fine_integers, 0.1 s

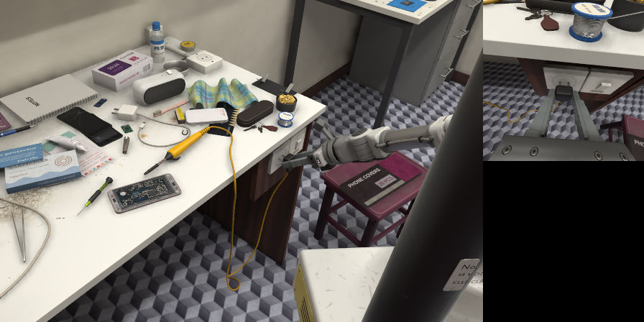R 663 27 665, 54 54 -64, 71 -70 0, 33. Camera -256 306 1427, 77 -12 -63, -10 -99 7
66297,2679,66469,-23863,-9941,-11114,3275

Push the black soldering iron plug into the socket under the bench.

67383,3896,66371,-23877,-9932,-11100,0
